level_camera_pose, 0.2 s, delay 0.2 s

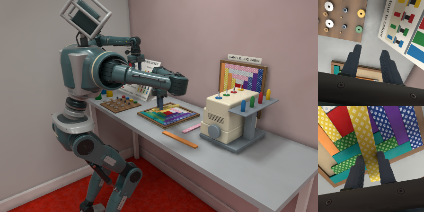R -8 526 1327, 1 100 0, 39 -1 -92, 23. L -162 393 1649, 0 100 0, 80 0 61, 34. Base. Camera 610, -1 36 93, 100 3 0
R498631582501600500539499408023 L459598662500600500580500561034 B500500500

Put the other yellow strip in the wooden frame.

R492633606501600500560500420000 L459598662501600500580500561034
